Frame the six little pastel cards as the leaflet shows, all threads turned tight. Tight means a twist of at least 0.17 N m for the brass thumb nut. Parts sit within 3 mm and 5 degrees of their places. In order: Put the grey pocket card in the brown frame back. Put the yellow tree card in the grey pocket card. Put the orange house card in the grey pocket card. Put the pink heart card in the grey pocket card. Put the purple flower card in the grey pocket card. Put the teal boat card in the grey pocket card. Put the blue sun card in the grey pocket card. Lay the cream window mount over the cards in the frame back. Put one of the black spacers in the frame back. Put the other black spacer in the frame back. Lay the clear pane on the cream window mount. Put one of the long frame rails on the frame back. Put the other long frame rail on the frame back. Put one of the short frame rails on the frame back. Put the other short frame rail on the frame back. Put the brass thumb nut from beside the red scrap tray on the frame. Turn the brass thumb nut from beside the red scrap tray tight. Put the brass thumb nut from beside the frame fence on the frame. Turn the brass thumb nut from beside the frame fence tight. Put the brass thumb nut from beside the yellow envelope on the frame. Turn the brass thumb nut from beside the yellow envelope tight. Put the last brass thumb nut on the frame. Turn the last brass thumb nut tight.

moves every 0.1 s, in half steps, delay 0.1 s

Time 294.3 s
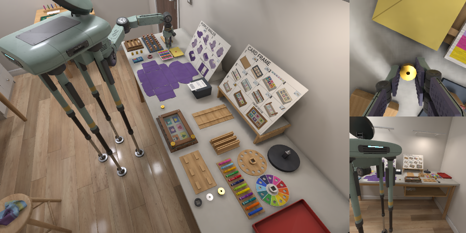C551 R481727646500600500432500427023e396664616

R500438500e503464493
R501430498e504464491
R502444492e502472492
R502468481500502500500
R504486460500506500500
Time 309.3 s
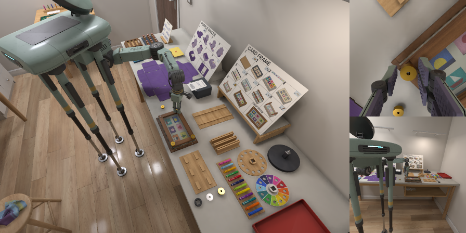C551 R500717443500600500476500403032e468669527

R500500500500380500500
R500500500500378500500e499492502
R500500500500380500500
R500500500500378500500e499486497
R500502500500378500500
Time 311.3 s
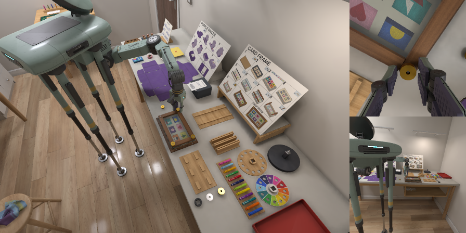C551 R500717443500600500415500553032e466657527

R500500500500564500500
R500500500500612500500e503514504
R500500500500622500500
R500500500500620500500e502510501
R500500500500620500494
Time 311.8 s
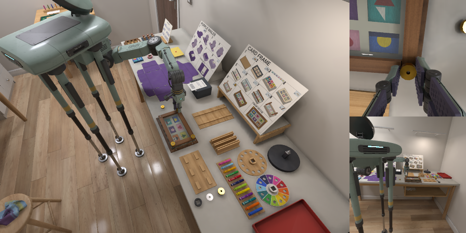C551 R500717443500600500466500594023e467659527

R499500502500622500500e503514504
R501500503500620500500
R501500503500622500500e503508499
R502500501500620500500
R502500501500618500500e501510503
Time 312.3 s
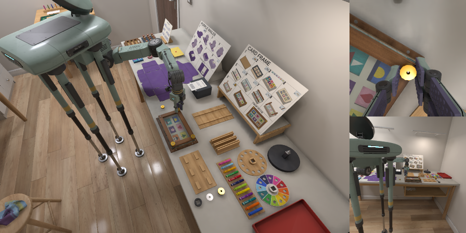C551 R500717443500600500569500573023e468663527

R502500501500622500500
R504500502500620500500e501510503
R504500502500620500500
R504500502500618500500e500504500
R504500502501620498500
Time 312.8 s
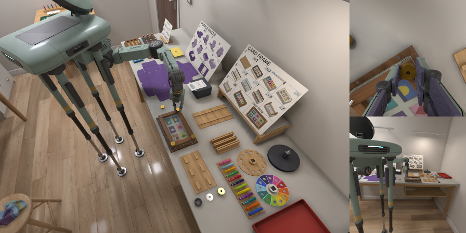C551 R500718443499600500596501471023e468666527

R504500500499620497500e501502498
R504500500498622499500
R504500500498620499500e501506503
R504500500498620499500
R503500499499620497500e501504503
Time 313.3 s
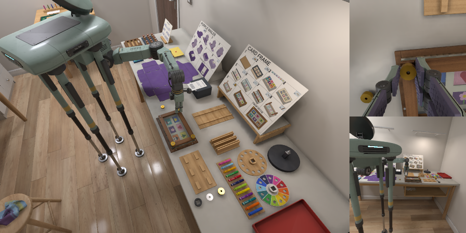C551 R500718443499600500517500402023e468667527

R503500499499620497500
R503500499500620500500e500506500
R503500499500614500500
R503500499500572500500
hold
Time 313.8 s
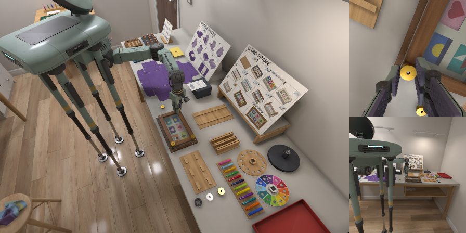C551 R500718443500600500424500435023e469669527

R501500498498504499500
hold
hold
R501500498500450500510e499490497
R501500498500402500509
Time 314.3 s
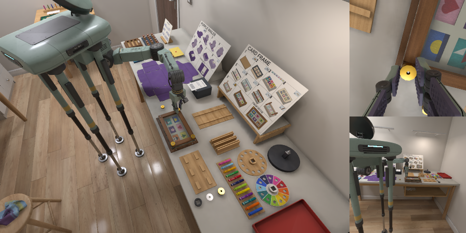C551 R500718443500600500422500437023e469670527

R501500498500380500500e499488497
R501500498500380500500
R500500500500378500500
R500500500500378500500e499494502
R500500500500378500500
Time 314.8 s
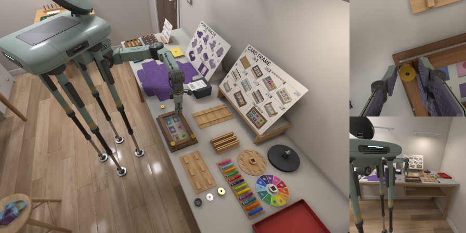C551 R500718443499600500519500402032e468668527

R500498500501378498500e498490504
R500500500500382500500e498492504
R500500500500380500500
R500502500500380500500e499490497
R500500500500378500500
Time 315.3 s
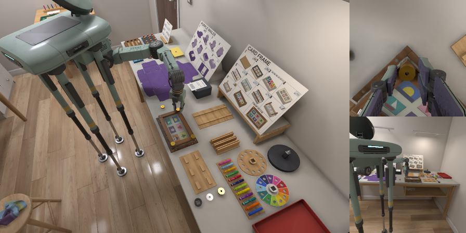C551 R500718443500600500596500473032e468666527

R500498500500378500500e497486501
R500500500500380500500
R500500500500378500500e497486501
R500500500500378500500
R500500500500382500500e497488501
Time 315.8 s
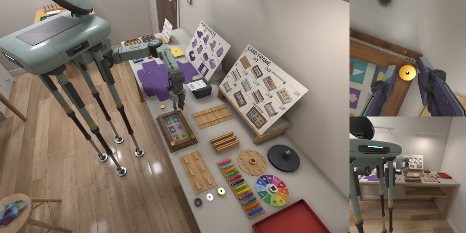C551 R500718443500600500567500574032e468663527

R500502500500378500500
R500500500500378500500e497486501
R500498500500380500500
R500498500500380500500e496482500
R500500500500380500500
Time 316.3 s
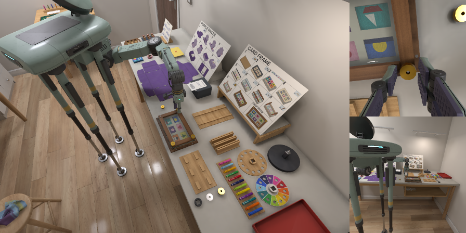C551 R500718443500600500464500593032e467660527

R500500500500380500500e496484500
R500500500500398500486
R500500500500478500500
R500500500500566500500e501506503
R500500500500612500500
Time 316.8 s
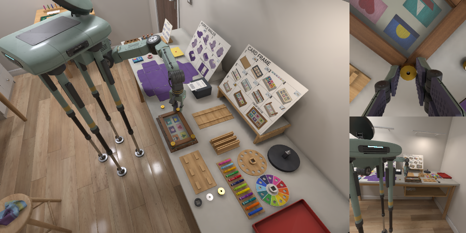C551 R500718443499600500416499554023e466657527

R502500501498620499500e504512500
R503500499498624499500
R503500499500622500494
R503500499500620500500e503512499
R503500499500622500500
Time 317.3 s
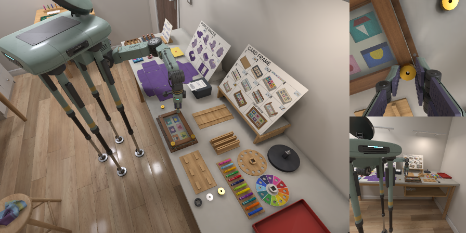C551 R500718443499600500510500600023e467661527

R502500501498620499500e503508499
R502500501498620499500
R503500499498620499500e503510499
R503500499500618500500
R503500499500622500500e502508496
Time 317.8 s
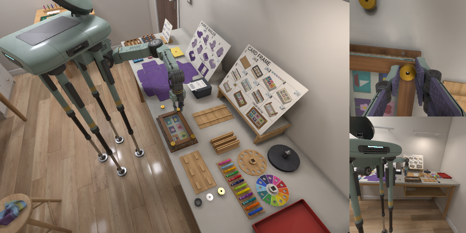C551 R500718443500600500593500536023e468664527

R502500501500620500500
R502500501498620499500e503508499
R502500501498622499500
R503500499500622500500e500506500
R503500499500622500500
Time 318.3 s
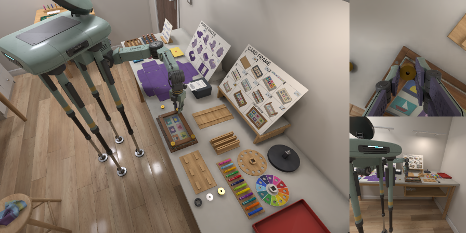C551 R500718443500600500574500433023e468667527

R503500499500620500500e500504500
R502500501498620499500
R502500501498622499500e501504503
R502500501500620500500
R503500499500622500500e499504502
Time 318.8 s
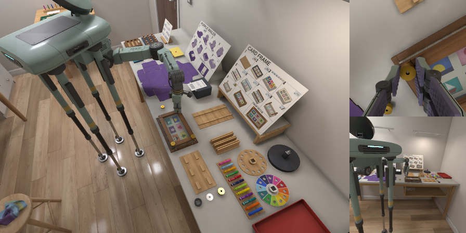C551 R500718443500600500474500403023e468668527

R503500499500614500500
R503500499498572499500
R502500501498526499500
hold
R503500499500500500500
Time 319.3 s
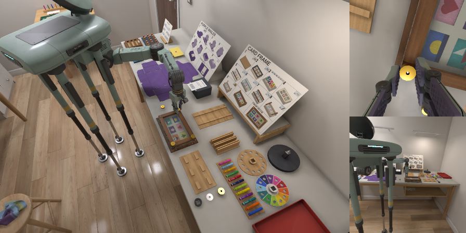C551 R500718443500600500420500439023e469670527

hold
hold
R500500500500500500500
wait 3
R503500499501450498510
R503500499501402498509e499498502
R500500500500382500500
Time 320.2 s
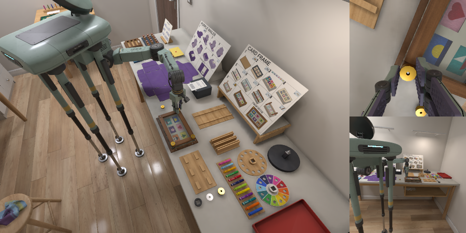C551 R500718443500600500437500423027e469670527

R500500500500380500500e498494504
R500502500500378500500
R500500500500378500500e498492504
R500500500500378500500
R500500500500380500500e498492504
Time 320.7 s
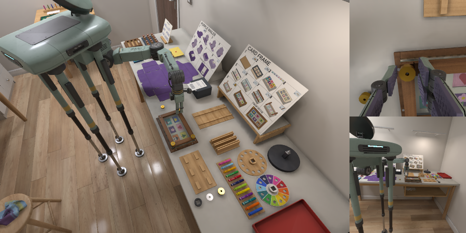C551 R500718443500600500540500408032e469669527

R498500499500378500500
R500500500500378500500e498492504
R500500500500378500500
R500500500500380500500e498492504
R500500500500378500500
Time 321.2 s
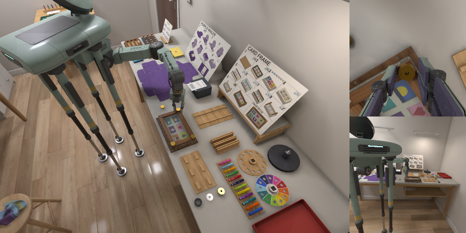C551 R500718443500600500600500494032e468667527

R500500500500378500500e498486499
R500500500500378500500
R500498500500380500500
R500500500500380500500e498494504
R500500500500378500500
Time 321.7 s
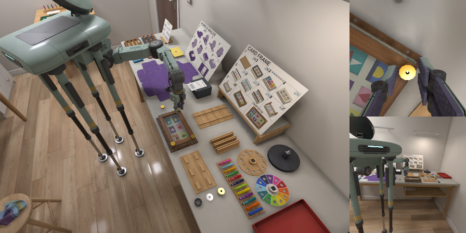C551 R500718443500600500549500587032e468665527

R500500500500380500500e497486501
R500500500500378500500
R500500500500382500500e497486501
R500500500500380500500
R500500500500378500500e497486501
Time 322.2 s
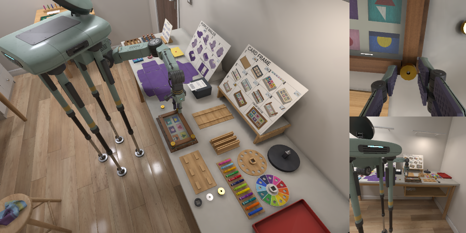C551 R500718443500600500445500584032e468662527

R500500500500394500486
R500500500500480500500
R500500500500568500500e501508503
R500500500500612500500
R502500501500618500500e502510501
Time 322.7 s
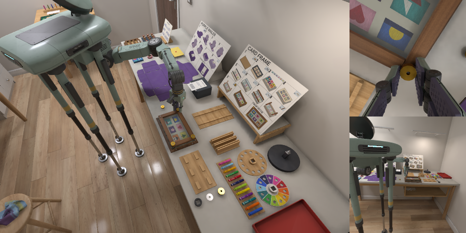C551 R500718443500600500430500571023e467661527

R502500501500618500500
R502500501500620500494e501510503
R502500501500622500500
R502500501500622500500e500504500
R502500501500620500500
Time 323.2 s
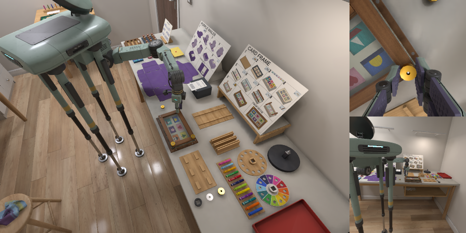C551 R500718443500600500531500595023e468665527

R502500501500622500500e501510503
R504500502500620500500
R504500502498620499500e502504501
R504500500498620499500
R504500500500618500500e500504500
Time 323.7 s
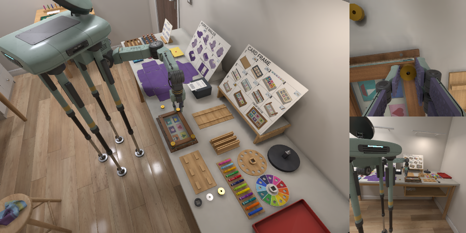C551 R500718443500600500599500514023e468667527

R504500500500620500500
R504500500498622499500e501502498
R504500500498622499500
R503500499498620499500
R503500499499622497500e501504503
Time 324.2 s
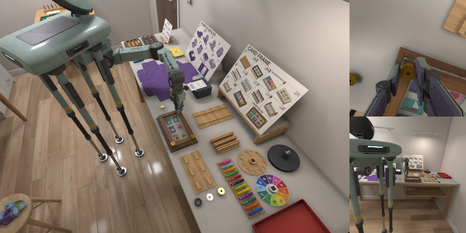C551 R500718443499600500557501418023e468668527

R503500499499620497500
R503500499498618499500e501500498
R503500499500622500500
R503500499500620500500e500506500
R501500498500612500500
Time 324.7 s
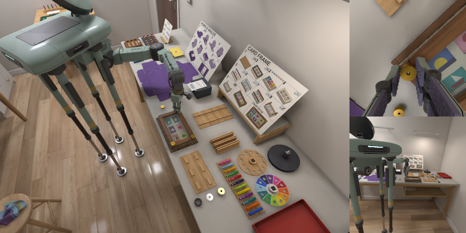C551 R500718443500600500453500412023e469670527

R501500498500572500500
hold
hold
hold
R500500500498460499510e499492506
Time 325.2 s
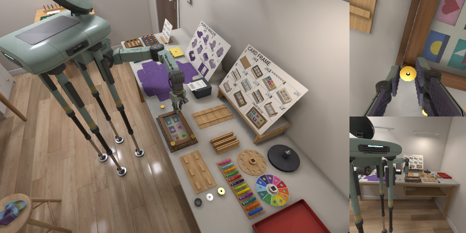C551 R500718443500600500421500439023e469671526

R500500500498416499509
R500500500500398500500
R500500500500398500500e500494500
R500500500500396500500
R500500500500398500500e499490497
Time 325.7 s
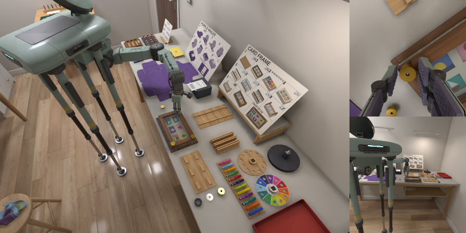C551 R500718443500600500484500401032e469670527

R500500500500398500500
R500498500500408500478
R500498500500454500500
R500502500500502500500
R500502500500530500500
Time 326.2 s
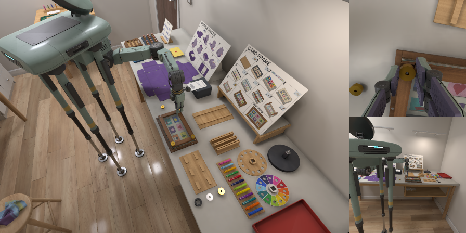C551 R500718443500600500549500413023e468669527

R501502498500536500500e500496500
R501502498500536500500
R501502498500536500500
R500502500500536500500
R500502500500536500500
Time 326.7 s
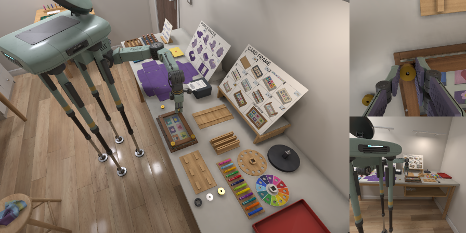C551 R500718443500600500520500402023e469669527

R500502500500528500500
R500502500500518500500
R500502500500514500500
R500502500500514500500
R500502500500512500500
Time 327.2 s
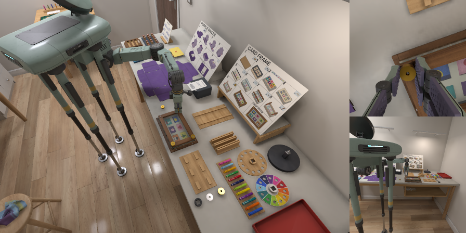C551 R500718443500600500502500400023e469670527

R500502500500512500500
R500500500500496500500
hold
hold
hold
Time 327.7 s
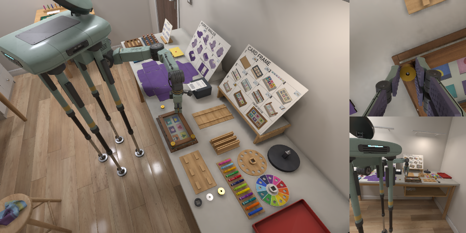C551 R500718443500600500500500400023e469670527

hold
R500500500500500500511
hold
hold
hold
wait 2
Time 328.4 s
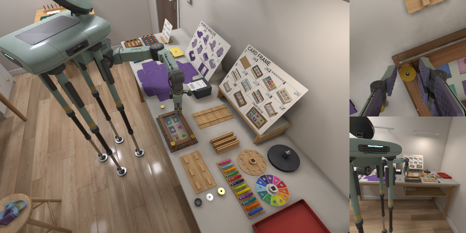C551 R500718443500600500500500400034e469670527

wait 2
R497486501500496500500
R497472501500490500500
R494472504500480500500
R490482506499468502500
R487488509499454502500e499486511
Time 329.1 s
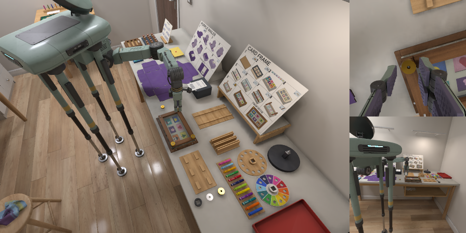C551 R499713443500600500511500401034e468668527

R484492510500444500500
R481494511500440500500
R482496509500444500500
R485496508500450500500
R488496507500458500500e498494513
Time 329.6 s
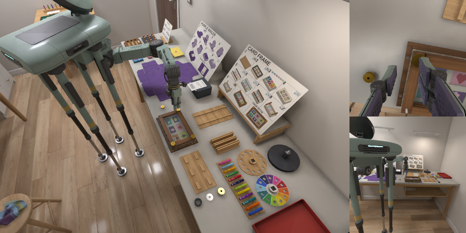C551 R495711446500600500557500418034e468666531

R488498507500462500500e498488508
R488500507501464503500
R487500509499458502500
R487500509500450500500
R484500510500448500500
